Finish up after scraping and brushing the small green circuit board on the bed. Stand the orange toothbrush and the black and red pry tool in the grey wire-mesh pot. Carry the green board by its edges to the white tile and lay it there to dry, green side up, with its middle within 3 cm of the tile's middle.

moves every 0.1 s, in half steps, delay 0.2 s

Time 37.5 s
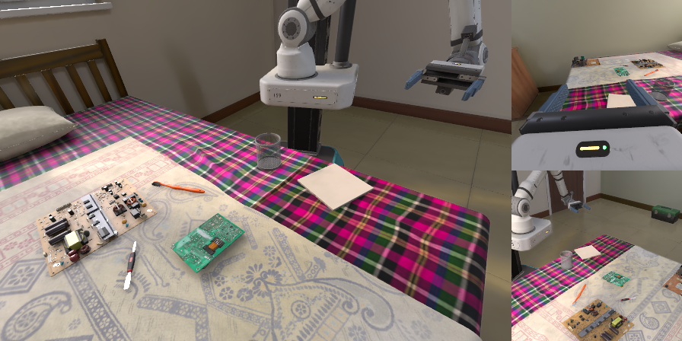C536 R601550387426510434433498575110e606463448

hold
R493498499502498499500
R481496497503496497500
R460494493505492491500
R439494488509490485500
R417496488513488479500
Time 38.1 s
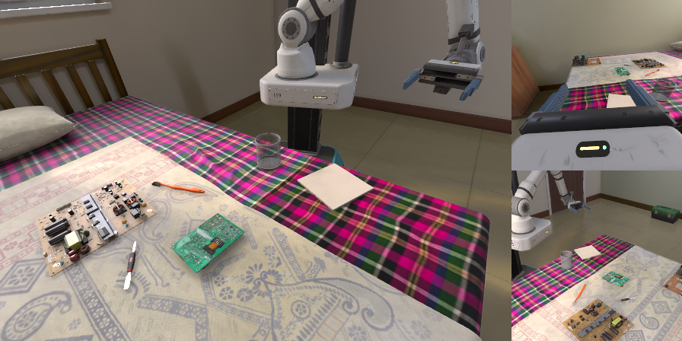C536 R598550387428514432431498573110e603459448

R400500489515488474500
R392506490516492470500
R390512491517498467500
R394516494516504465500
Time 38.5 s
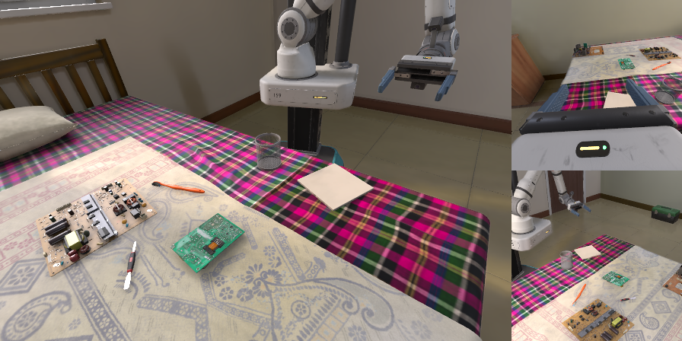C536 R578550384438532429426503567110e587446447

R396516495513508464500
R401518495513512464500
R405518496512514465460
R410518496510516466460
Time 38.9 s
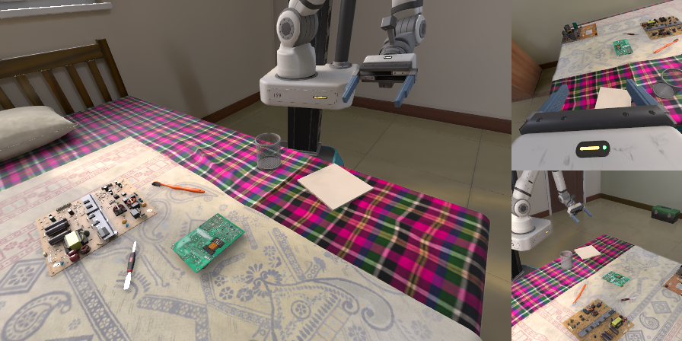C536 R557553383445554436431515571110e568436446

R412516497508518467460
R414518496506520467460
R414518496504522468460
R416518495504522468460
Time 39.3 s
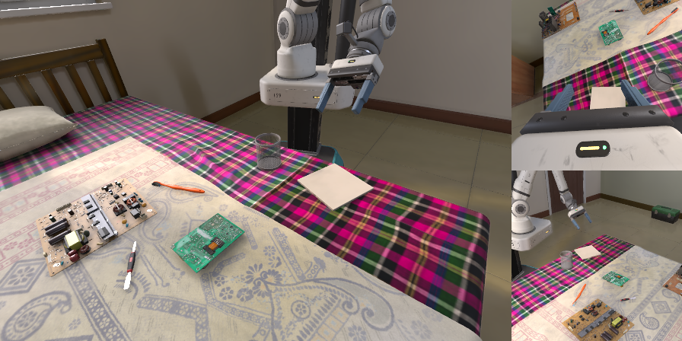C536 R538557382453569445445526579082e552431446

R416518495504524468461
R416518495502524469500
R416520495502524469500
R415520498502524469500
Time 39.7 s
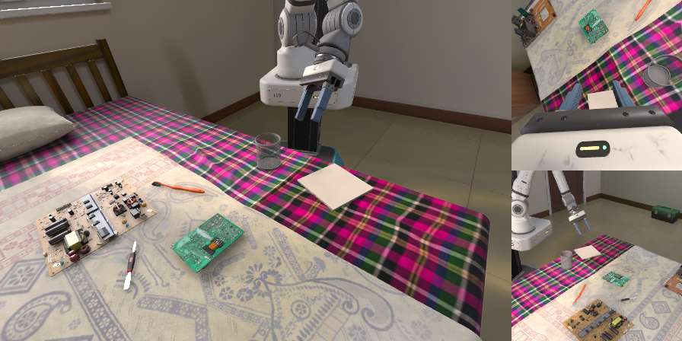C536 R521561381462580454465534588049e539430446

R414522496503524471500
R412522495502524469500
R412524495502522469500
R408526497502522469500
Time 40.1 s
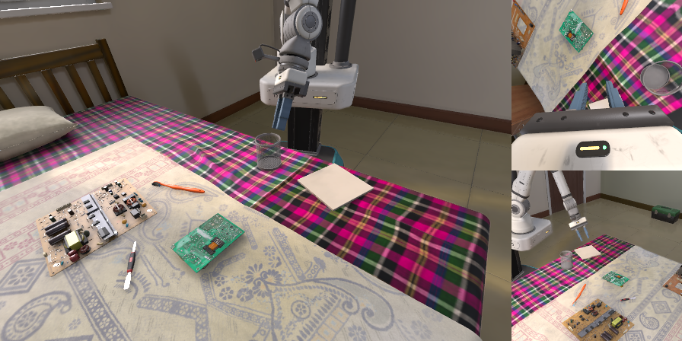C536 R503566380474588461489537592034e526431443

R405526496502520469500
R401528495502520467500
R399530496503518466500
R400532498504514468500
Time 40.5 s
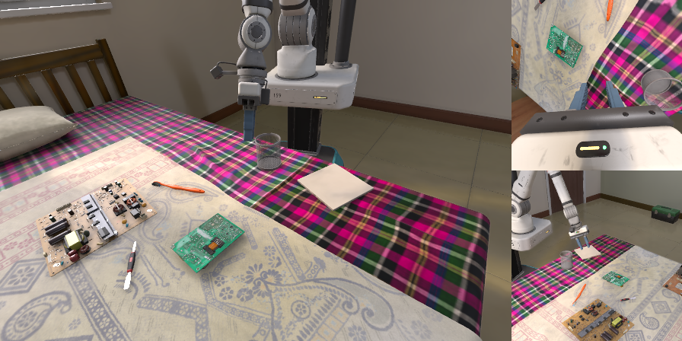C536 R483571379490593465511536593034e510436440

R398534499504512468500
R397534501505510470500
R398538503506508472500
R399540507506504474500
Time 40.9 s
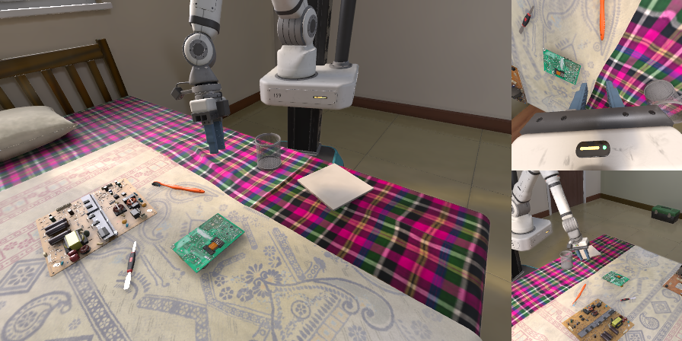C536 R462578379509594468527528592034e491446436

R401544510508502473500
R402548514511502474500
R406552519512500478500
R417552525514498481500
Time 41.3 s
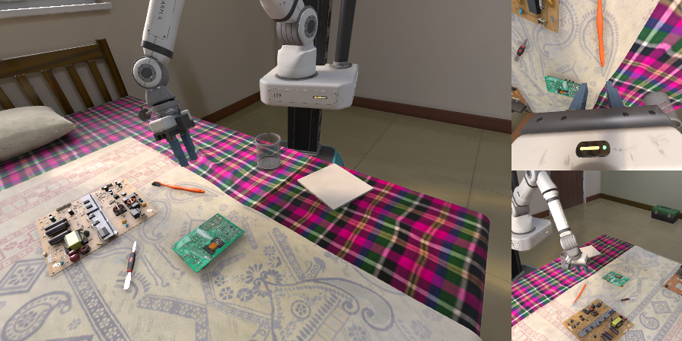C536 R441587381527593474533517593034e472462435

R432550528515498483500
R450542525512498487500
R467530520509500490500
R483516511505500496500
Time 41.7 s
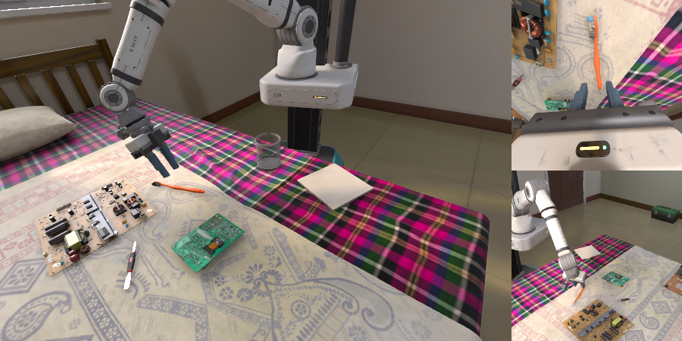C536 R427597387539591483533503594034e459480434

hold
hold
hold
R500500500
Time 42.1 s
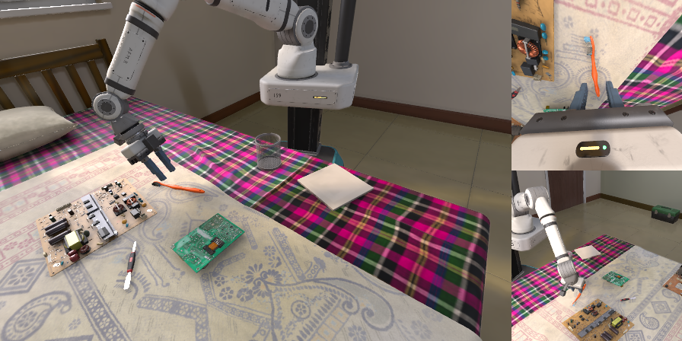C536 R425599388541590485533500594034e457483435

hold
R504504498
R507510495498500496500
R510522492498498494500
R510534492497498493500
R512540493497500493500
